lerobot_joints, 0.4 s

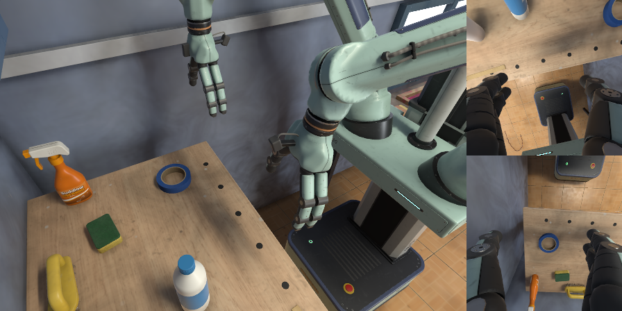R joints -7 24 -12 78 -43 91 -117, 614 -342 1155, 1 0 -100, 0 100 0, 152, tips 0 -92 177, 15 90 178, -15 90 178. L joints -26 28 -1 97 -40 65 100, 588 45 1105, 17 -7 -98, -16 -99 5, 136, tips 0 80 179, 15 -79 180, -15 -79 180. Torso joints 535. Camera 879 337 1581, -34 -64 -68, -88 47 0
{"right_j1.pos": -7.0, "right_j2.pos": 24.4, "right_j3.pos": -11.7, "right_j4.pos": 78.3, "right_j5.pos": -42.8, "right_j6.pos": 91.5, "right_j7.pos": -117.4, "right_grip.pos": 100, "right_thumb_x.pos": 0.0, "right_thumb_y.pos": -91.8, "right_thumb_z.pos": 176.7, "right_index_x.pos": 15.2, "right_index_y.pos": 90.1, "right_index_z.pos": 178.2, "right_middle_x.pos": -15.2, "right_middle_y.pos": 90.1, "right_middle_z.pos": 178.2, "left_j1.pos": -26.2, "left_j2.pos": 27.8, "left_j3.pos": -0.7, "left_j4.pos": 96.8, "left_j5.pos": -39.6, "left_j6.pos": 64.9, "left_j7.pos": 99.9, "left_grip.pos": 89, "left_thumb_x.pos": 0.0, "left_thumb_y.pos": 79.6, "left_thumb_z.pos": 178.8, "left_index_x.pos": 15.2, "left_index_y.pos": -78.9, "left_index_z.pos": 179.7, "left_middle_x.pos": -15.2, "left_middle_y.pos": -78.9, "left_middle_z.pos": 179.7, "t1.pos": 534.6}

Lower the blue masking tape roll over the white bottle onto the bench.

{"right_j1.pos": -8.1, "right_j2.pos": 16.9, "right_j3.pos": -12.1, "right_j4.pos": 83.4, "right_j5.pos": -45.3, "right_j6.pos": 94.8, "right_j7.pos": -119.0, "right_grip.pos": 100, "right_thumb_x.pos": 0.0, "right_thumb_y.pos": -91.7, "right_thumb_z.pos": 176.7, "right_index_x.pos": 15.2, "right_index_y.pos": 90.1, "right_index_z.pos": 178.2, "right_middle_x.pos": -15.2, "right_middle_y.pos": 90.1, "right_middle_z.pos": 178.2, "left_j1.pos": -29.3, "left_j2.pos": 32.6, "left_j3.pos": 1.1, "left_j4.pos": 97.5, "left_j5.pos": -40.1, "left_j6.pos": 44.6, "left_j7.pos": 105.9, "left_grip.pos": 87, "left_thumb_x.pos": 0.0, "left_thumb_y.pos": 82.0, "left_thumb_z.pos": 176.4, "left_index_x.pos": 15.2, "left_index_y.pos": -79.8, "left_index_z.pos": 177.6, "left_middle_x.pos": -15.2, "left_middle_y.pos": -79.8, "left_middle_z.pos": 177.6, "t1.pos": 534.6}
